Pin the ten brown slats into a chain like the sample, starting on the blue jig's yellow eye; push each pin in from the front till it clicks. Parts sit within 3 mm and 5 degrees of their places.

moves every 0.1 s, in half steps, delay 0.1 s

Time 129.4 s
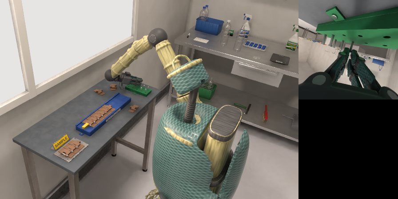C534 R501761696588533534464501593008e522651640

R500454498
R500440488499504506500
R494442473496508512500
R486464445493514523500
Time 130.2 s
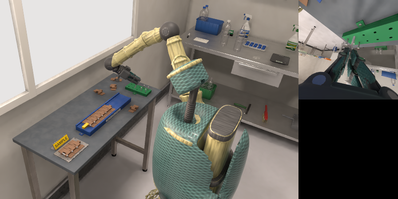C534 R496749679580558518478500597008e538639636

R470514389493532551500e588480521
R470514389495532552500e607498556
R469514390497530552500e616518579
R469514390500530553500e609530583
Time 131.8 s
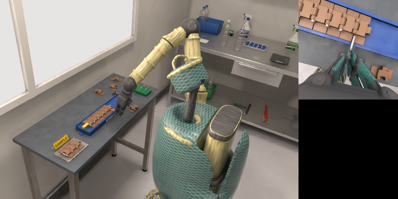C534 R472765604475596513547500588008e568634643

hold
hold
hold
R496502501
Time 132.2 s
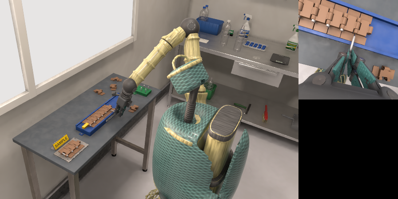C534 R472766603474596514547500588008e567633641

R493504505
R493504507
R493502505
R491500505
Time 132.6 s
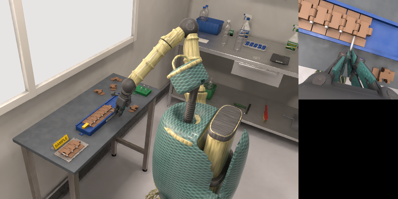C534 R471766604474596514547500588008e566633641

R489498505
hold
R498500500500502502500
hold
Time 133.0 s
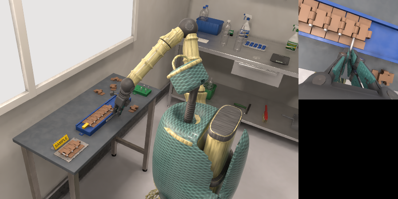C534 R469766605474596514547500588008e565634642

hold
R492500503
R485500506
R483500508
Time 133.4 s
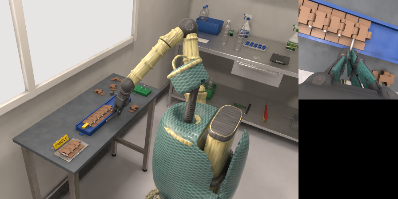C534 R468766605473595514548501588008e564634642

R485500508
R489500506
R491500505502500500510
hold
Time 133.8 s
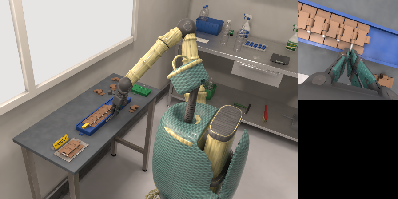C534 R465766607474595514548501588008e563635643

R498500500500500500500
hold
R500500500498500498500
R505500497494500487500
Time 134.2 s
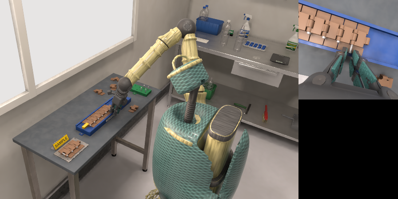C534 R465766607474595514548500588018e562635643

R509498495486500474500
R511498495483500467500
R511498494482500469500
R509498493487500476500
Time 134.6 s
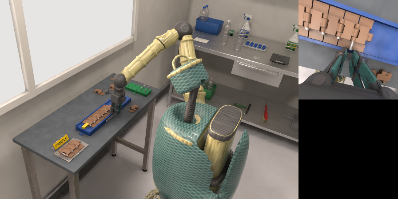C534 R467766606493600504548500588018e560642652

R507498495490500482500
R503498496
hold
hold
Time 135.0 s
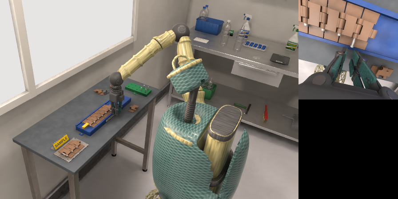C534 R468766605503600498548500588018e557647657

R500500500500500500482
hold
hold
hold
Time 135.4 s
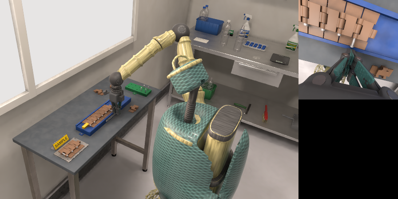C534 R468766605503600498548500588000e557647657

R494500501
R485502508
R478502513
R476502513
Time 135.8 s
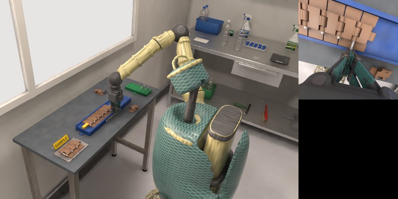C534 R466766606503600498548500588000e556647657

R476502511
R478502511
R480500511
R485500508
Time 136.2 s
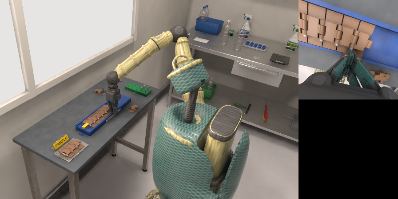C534 R463766608503600498548500588000e553649657

R485502508
R485502508
hold
hold
R495502503
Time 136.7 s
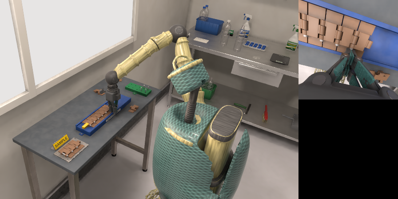C534 R462766608504600498548500588000e553649658

R504500499
R513496494
R517488492500498500500
R505474505500492500500
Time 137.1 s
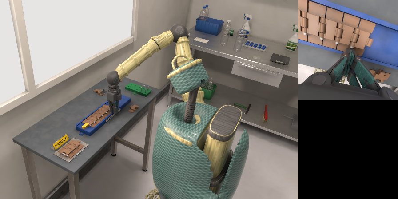C534 R464765607503600498548500588000e554648657

R491466523500484500500
R475466547500472500500
R464472568500460500540
R455484584502450502540
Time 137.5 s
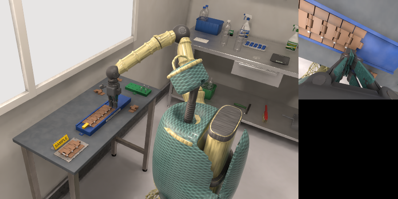C534 R461758615503600499533500595000e558650661

R450496596502444502540
R445498601502440502540
R445500601502440502518
R447500601502440502500
